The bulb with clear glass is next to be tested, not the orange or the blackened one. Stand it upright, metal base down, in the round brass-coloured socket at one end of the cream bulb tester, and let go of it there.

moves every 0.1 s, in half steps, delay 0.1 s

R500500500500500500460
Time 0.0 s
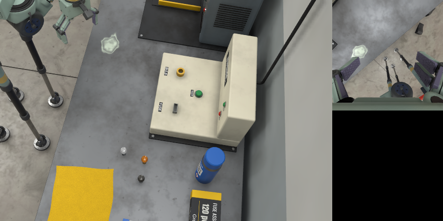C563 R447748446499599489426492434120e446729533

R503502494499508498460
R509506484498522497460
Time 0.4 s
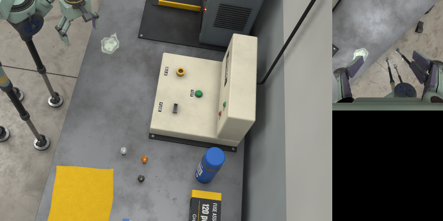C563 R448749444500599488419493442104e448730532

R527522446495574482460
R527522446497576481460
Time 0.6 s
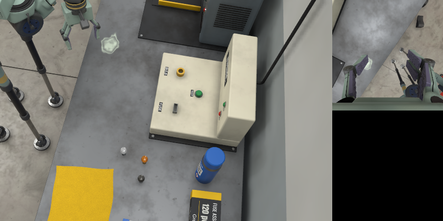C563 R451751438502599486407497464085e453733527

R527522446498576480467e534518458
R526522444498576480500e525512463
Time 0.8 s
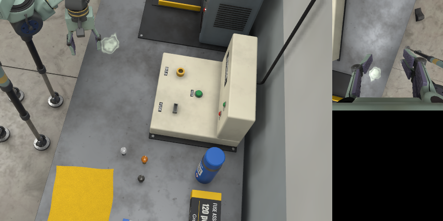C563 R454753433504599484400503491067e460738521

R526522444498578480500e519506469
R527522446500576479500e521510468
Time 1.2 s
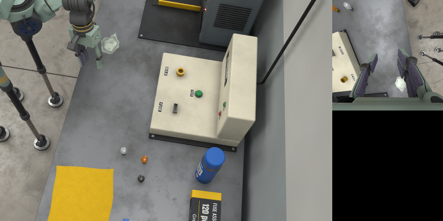C563 R459758421508598480412517545048e464739514

R528524443503576476500e517510468
R528522443503574476500e513506470
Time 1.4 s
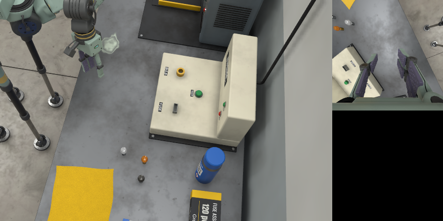C563 R462760415511597478429523567048e467742509

R527522442504576475500
R530524442504574475500
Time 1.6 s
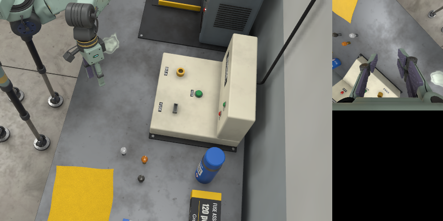C563 R465762409513596476452527583048e469742505

R532524441505576472500
R530522442507574471500
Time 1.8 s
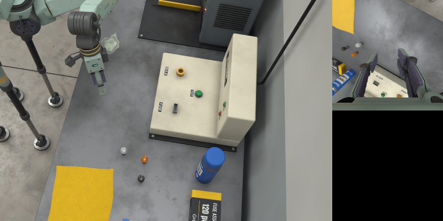C563 R468765403515595474480529594048e471745500

R528520443507574471500
R528522443509574470500
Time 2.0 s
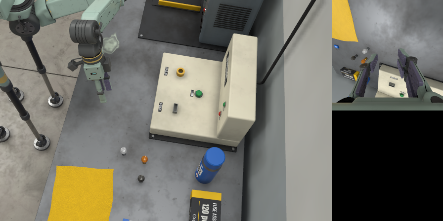C563 R471767396517594472508527596048e473748496

R530520442509572470500
R528520443510568472500
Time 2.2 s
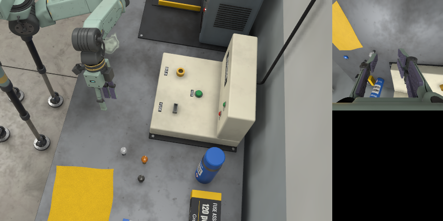C563 R474770390519593470536522591048e474750491

R531522437509558475500
R539526426506546478500
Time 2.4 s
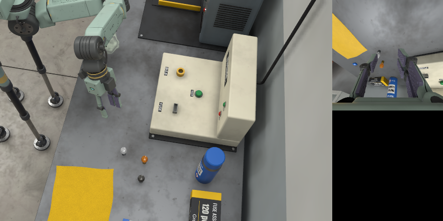C563 R476772384521593468558514580048e475751487

R542528419506536483500
R541524425506532485500
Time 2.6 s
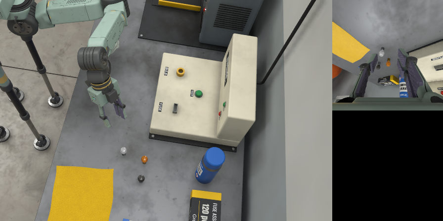C563 R481775376522592467571508570048e475752481

R533518440502526487500
R522512461501516490500
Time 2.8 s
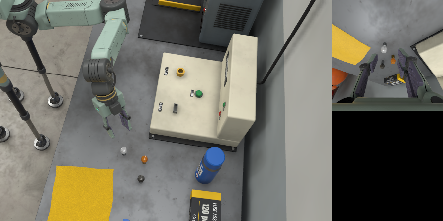C563 R484777368523591467579503562048e475753474

R512506477499508494500
R504500491499504498500
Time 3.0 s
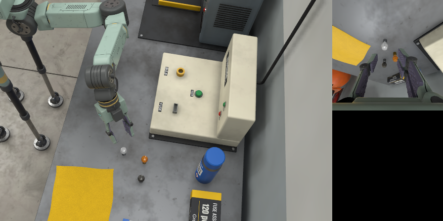C563 R486779364524591466582500558048e475753471

hold
R501500502
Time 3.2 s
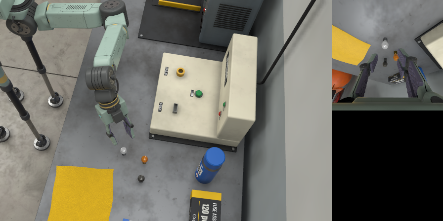C563 R487779364524591465582500557048e475753470

hold
R499506498
R496516497
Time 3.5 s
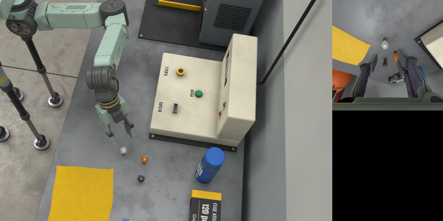C563 R487779364524591465582500557048e475753470

R496534493e504522500
R496552489499498498500e506532499
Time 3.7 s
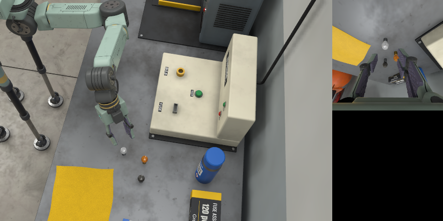C563 R486780364524591465582500557048e475754470

R498560485
R505558484
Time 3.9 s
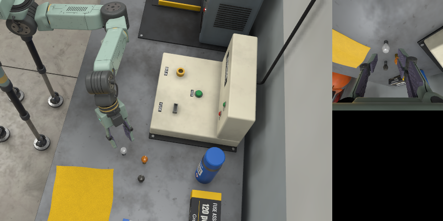C563 R486785363524591465582500557048e476757470

R507548484
R507536487
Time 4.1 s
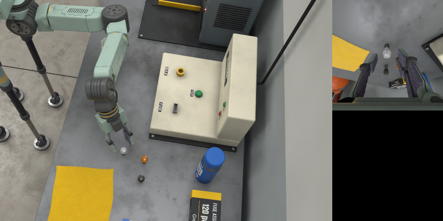C563 R486792361525590465582500558048e476760469

R505520493
hold
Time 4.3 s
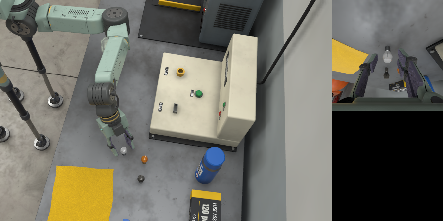C563 R487796359525590465582500558048e476762468

hold
R500500500500500500468
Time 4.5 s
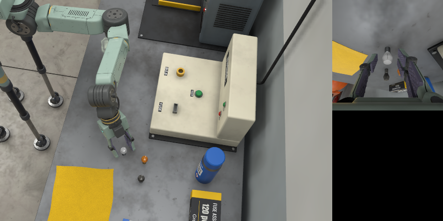C563 R487797359525590465582500558048e476762468

hold
R500500500
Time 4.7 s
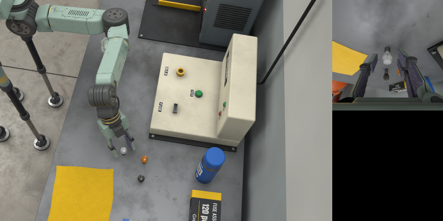C563 R487797359525590465582500558047e476762468

hold
hold
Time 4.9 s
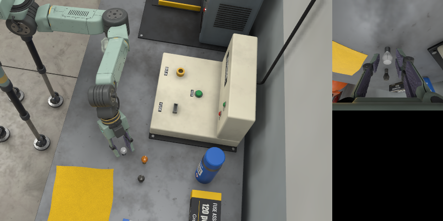C563 R487797359525590465582500558034e476762468

hold
hold
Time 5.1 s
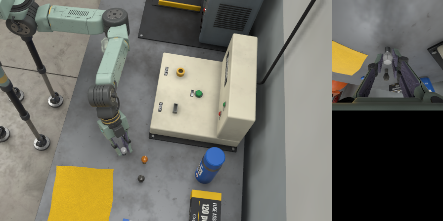C563 R487797359525590465582500558021e476762468

hold
R500500500500500500494
R498492501
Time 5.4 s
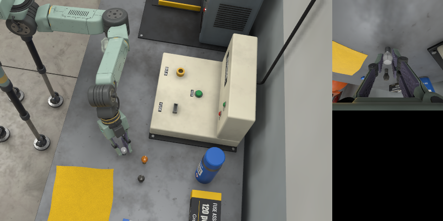C563 R487797359525590465582500558021e476762468

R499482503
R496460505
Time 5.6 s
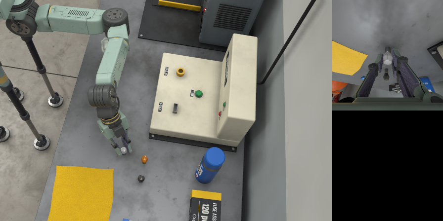C563 R487796359525590465582500558020e476762468

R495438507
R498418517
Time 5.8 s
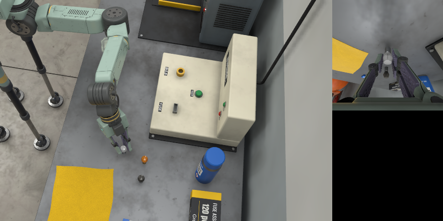C563 R487793360525590465582500558021e476760468

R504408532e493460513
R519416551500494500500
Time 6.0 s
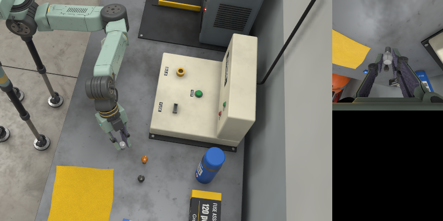C563 R487785361525590465582500558021e475756469

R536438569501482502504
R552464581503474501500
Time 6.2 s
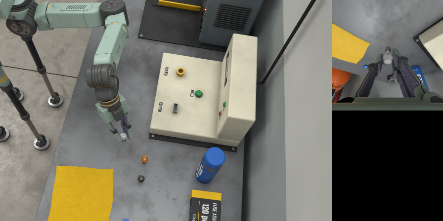C563 R488775366525590465581500559022e475752472

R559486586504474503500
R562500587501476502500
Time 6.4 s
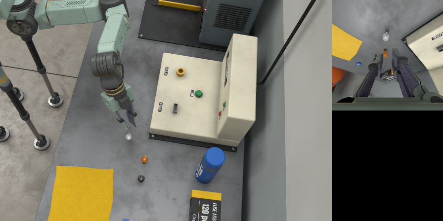C563 R494771374528591468575500566019e475750477

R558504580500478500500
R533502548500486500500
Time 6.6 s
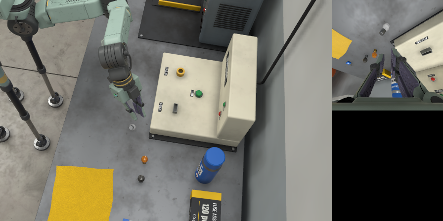C563 R500771383530591471569500572016e475750484

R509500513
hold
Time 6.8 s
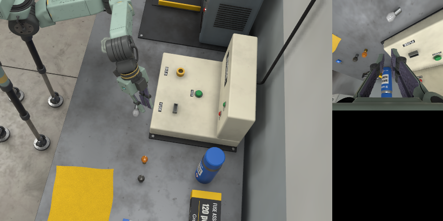C563 R505771389531591473565500576016e474750489

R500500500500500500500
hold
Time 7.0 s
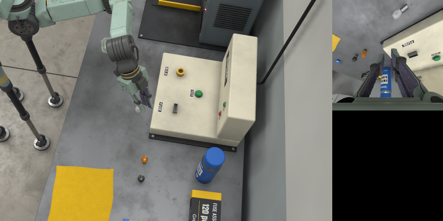C563 R505771389531591473564500576016e474750489

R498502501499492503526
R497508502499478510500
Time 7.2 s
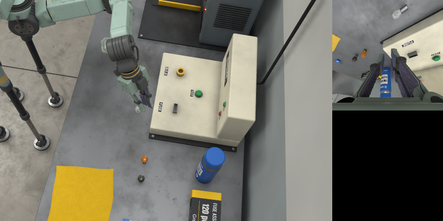C563 R505771390531591473564501576016e474750489

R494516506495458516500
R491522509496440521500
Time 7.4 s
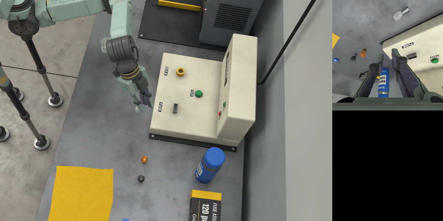C563 R504771390530592475559503581022e474750488

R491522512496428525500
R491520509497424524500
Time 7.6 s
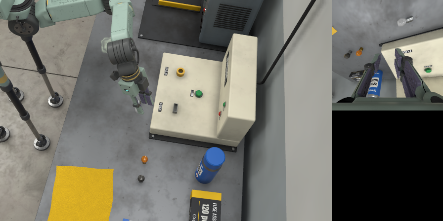C563 R504774391528594479540508591038e474749487

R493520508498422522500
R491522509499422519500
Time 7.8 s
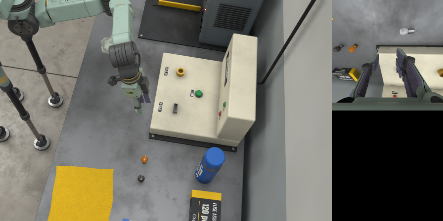C563 R503776392525596486513511598042e474748484

R491522509501422518500e494478481
R491520509503420514500e491474480
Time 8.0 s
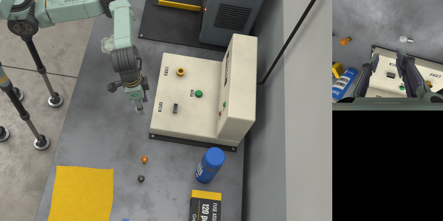C563 R502778393521597492484511598042e474748482

R492520511504422511500e495482478
R490522510505422509500e497492479
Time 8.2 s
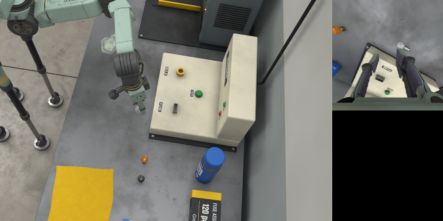C563 R501780394517599499456509589042e473745480

R492522511507420508500e499498478
R491520509509420504500
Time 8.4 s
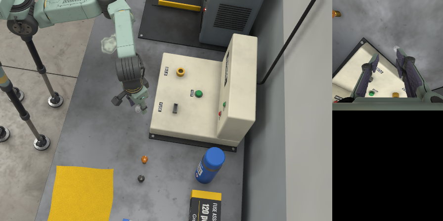C563 R500783395513599505432505574042e473744478

R493518508513420502500
R495514507513422499500
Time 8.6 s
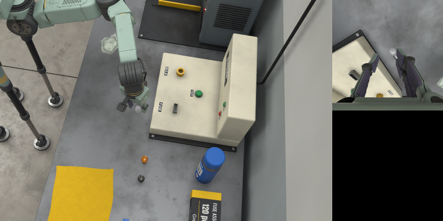C563 R499785396509599511414502551042e473744475

R495520507511438499500
R494536510506466499500
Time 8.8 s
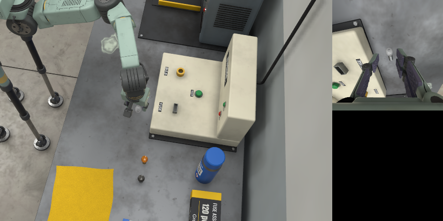C563 R499786397504598518403500525042e472743471

R496550514
R499554514
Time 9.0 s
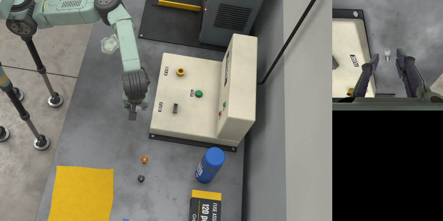C563 R498790398502598521401500510042e472744471

R500548512
R500538509
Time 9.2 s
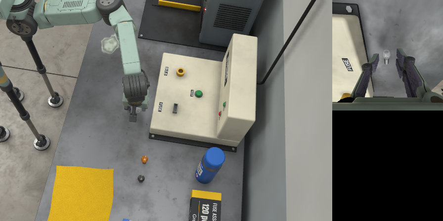C563 R498796399502598521400500510042e474747473

R502524503
hold
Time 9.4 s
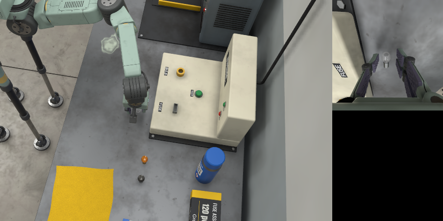C563 R498800400502598521400500510042e474749474

R500502500
hold
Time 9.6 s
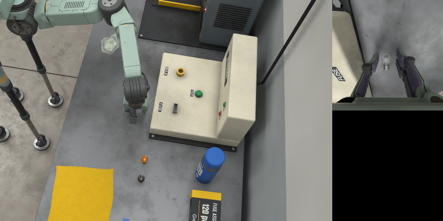C563 R498801400502598521400500510042e474750475

hold
R502500499500498500500
R503502501499496498488
